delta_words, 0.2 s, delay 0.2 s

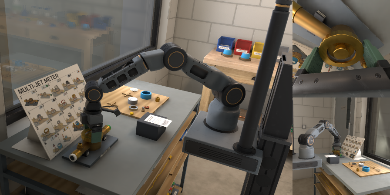R -164 618 1044, 0 100 0, 46 0 -89, 89. Base. Camera 694, 4 38 92, 100 -10 0

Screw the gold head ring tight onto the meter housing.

R down 1 tipaway 0 open 5 B500500500
